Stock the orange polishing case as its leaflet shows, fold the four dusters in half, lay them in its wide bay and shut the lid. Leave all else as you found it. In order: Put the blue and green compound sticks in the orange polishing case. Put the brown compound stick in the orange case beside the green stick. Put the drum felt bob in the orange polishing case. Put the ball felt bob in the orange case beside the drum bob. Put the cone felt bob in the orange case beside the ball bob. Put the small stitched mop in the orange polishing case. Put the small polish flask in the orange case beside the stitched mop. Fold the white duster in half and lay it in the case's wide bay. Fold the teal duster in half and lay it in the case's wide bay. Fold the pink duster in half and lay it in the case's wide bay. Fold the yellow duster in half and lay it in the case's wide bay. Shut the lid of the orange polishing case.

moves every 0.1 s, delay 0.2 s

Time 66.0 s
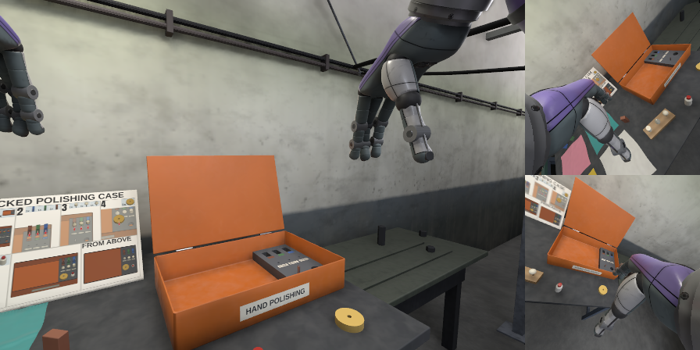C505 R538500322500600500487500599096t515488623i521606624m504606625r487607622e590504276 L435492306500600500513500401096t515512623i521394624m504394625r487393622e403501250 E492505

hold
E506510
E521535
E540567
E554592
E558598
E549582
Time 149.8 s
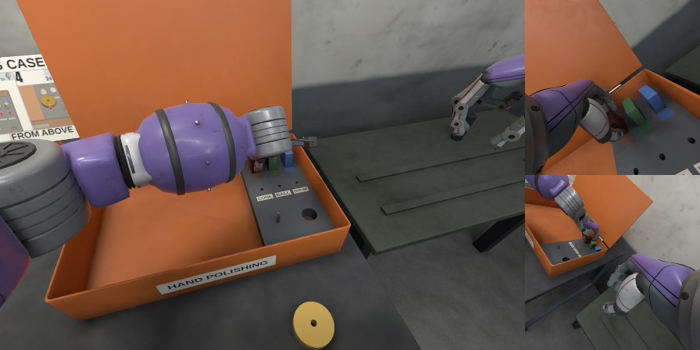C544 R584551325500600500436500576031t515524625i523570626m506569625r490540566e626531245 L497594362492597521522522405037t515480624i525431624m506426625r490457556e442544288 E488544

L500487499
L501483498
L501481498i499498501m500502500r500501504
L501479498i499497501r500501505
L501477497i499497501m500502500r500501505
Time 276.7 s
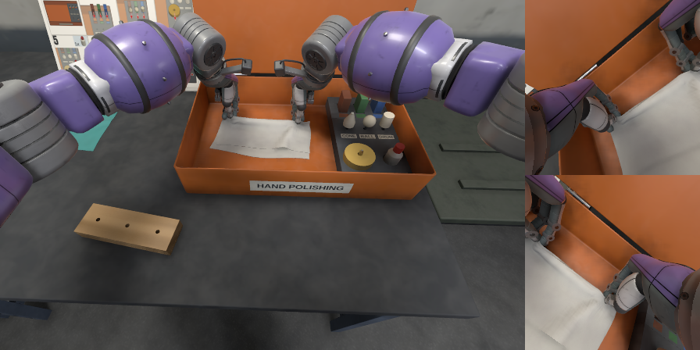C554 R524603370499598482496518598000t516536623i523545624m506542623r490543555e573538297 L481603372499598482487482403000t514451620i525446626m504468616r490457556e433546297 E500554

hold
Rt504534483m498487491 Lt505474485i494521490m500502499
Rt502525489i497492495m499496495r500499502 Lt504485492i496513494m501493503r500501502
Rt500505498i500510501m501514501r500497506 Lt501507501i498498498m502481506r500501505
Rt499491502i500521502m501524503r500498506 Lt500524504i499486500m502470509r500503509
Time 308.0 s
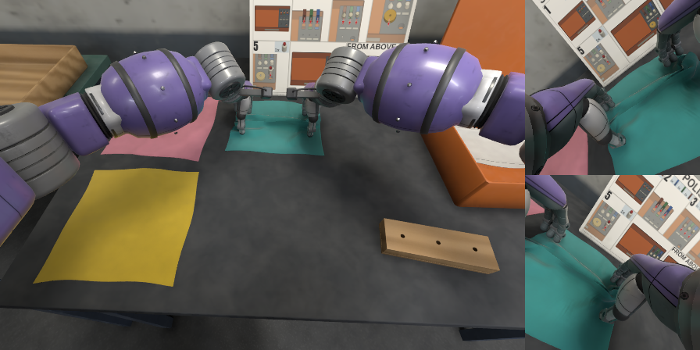C554 R531605368500600502501498600061t515509624i521584625m504585625r488585622e585541291 L490605370500600501488501401060t515491625i521416625m504416625r487415622e431552295 E500554

R500502500
R500502500 L500501500
R500502500 L500501500
L500502500
R500501500
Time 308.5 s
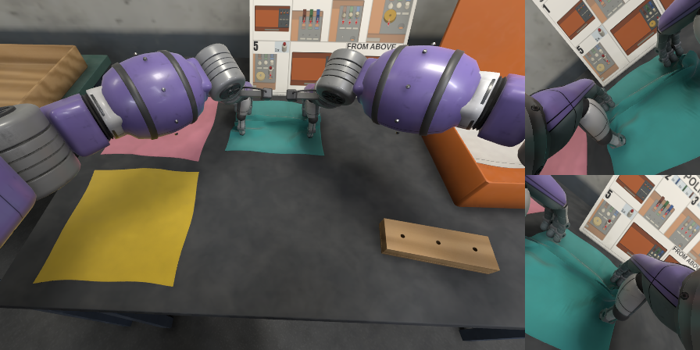C554 R531606368500600502501498600061t515509624i521584625m504585625r488585622e585542291 L490606370500600501488501401060t515491625i521416625m504416625r487415622e431552295 E500554

hold
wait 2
Rt500494500i500506500m500505500r500505500 Lt500506500i500494500m500494500r500494500
R500501500t500489500i500511500m500511500r500511500 Lt500512500i500488500m500488500r500489500
Rt500481499i500515500m500515500r500515500 L500501500t500516500i500484500m500484500r500487500
R500502500t500478496i500512500m500516500r500515500 L500502500t500516498i500486499m500484500r500488500
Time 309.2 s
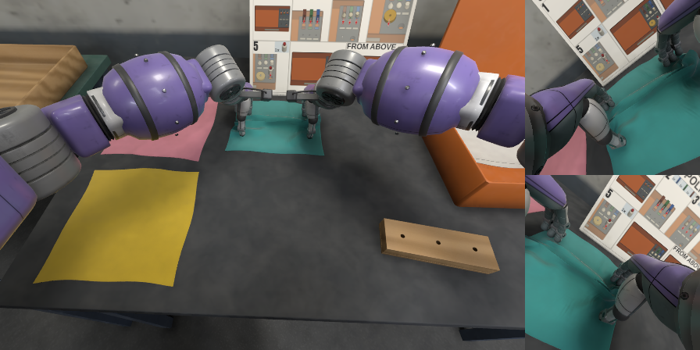C554 R531606368500600502501498600071t515504625i521591626m504590625r488591622e585542291 L490606370500600501488501401072t515497625i521409626m504410625r487409622e431552295 E500554

Rt501481495i500508499r500511500 Li500492498r500492500
Rt501488495i500505499r500505500 L500501500t500506498r500493500
R500501500t500500501m500504499 L500502500t500502499
Rt499506503
R500501500t499507503
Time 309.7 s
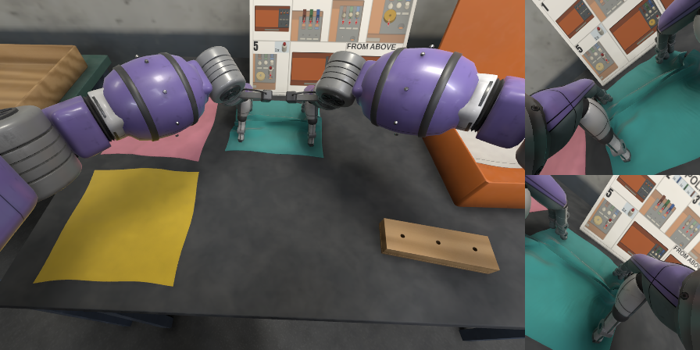C554 R531607368500600502501498600096t516481620i521605625m504605625r488607622e585542291 L490606370500600502488502401096t515513623i521398626m504395626r487394622e431552295 E500554

Lm500498500
R500501501
R500502501t501502501
Rt501503501m501501501 L500502501m500498499
hold
Lm500497500
Rt501503501 Lt500499501
R500502500 Li500494498
L500501501
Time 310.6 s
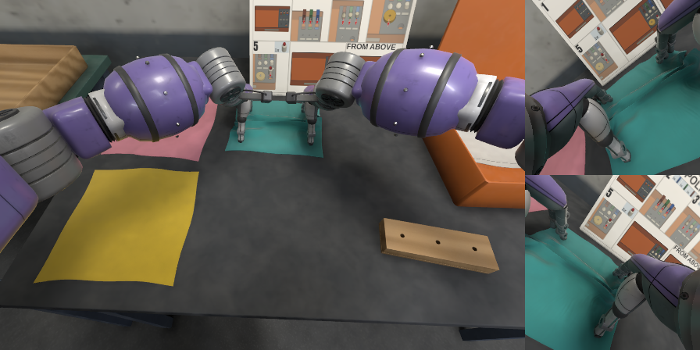C554 R531607368500600502501498600096t515487623i521604625m504607626r488607622e585543291 L490607371500600502489502401096t515513622i521399626m504394625r487393622e431553295 E500554

R500501501 Lt501499500i500496498
Rt500503501m500500499
Li501500500
L500501500i500498499m501498499
Li500497499
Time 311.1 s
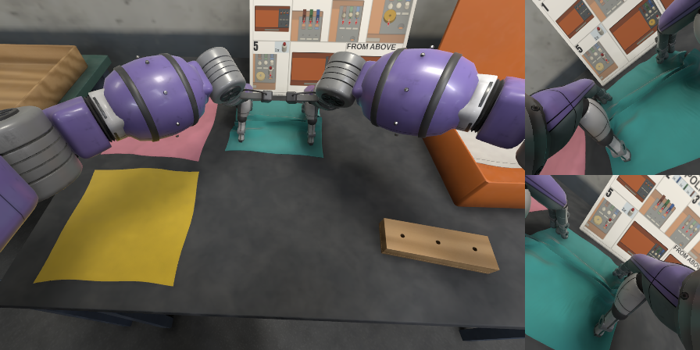C554 R531607368500600502501498600096t515488623i521604625m504607625r488607622e585542291 L490607370500600502488502401096t515512623i521397625m504393626r487393622e431553295 E500554

R500502501m500500501
hold
R500501500m500500501 Lm500501500
Lt500499500m499502501
L500501501t500497500
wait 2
Rm500500499 Lt500499500
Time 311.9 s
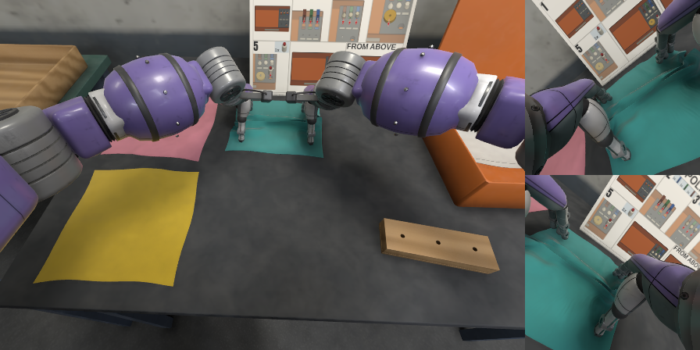C554 R531607368500600502501498600096t515488623i521604625m504606625r488607622e585542291 L490607370500600502488502401096t515509623i521395624m504393625r487393622e431553295 E500554

Lm500502501
Lt500499501
Lm500502500
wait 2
Rm500500501
Rt501502501 L500501500
R500502500m500499501
hold
R500502500 Lm499501500
R500501500m501499500
